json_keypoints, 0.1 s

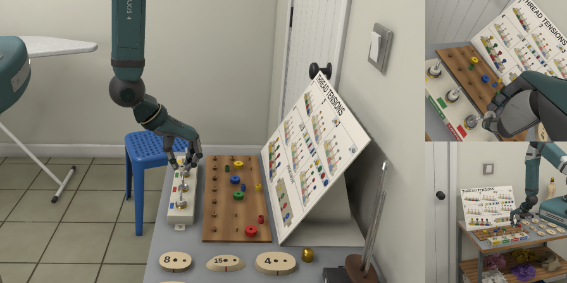R 469 7 107, 0 0 -100, 100 -2 0, 12, tips 15 31 125, 21 58 126, 5 59 126. Camera 329 -836 615, 22 86 -46, 97 -25 0
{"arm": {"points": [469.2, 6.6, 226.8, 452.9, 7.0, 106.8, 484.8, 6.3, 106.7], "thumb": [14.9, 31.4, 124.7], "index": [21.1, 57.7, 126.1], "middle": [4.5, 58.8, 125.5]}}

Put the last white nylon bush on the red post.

{"arm": {"points": [470.6, 9.6, 222.7, 460.3, 9.7, 102.7, 480.3, 9.5, 102.7], "thumb": [15.5, 36.3, 123.6], "index": [21.5, 55.3, 124.5], "middle": [4.7, 56.9, 124.7]}}
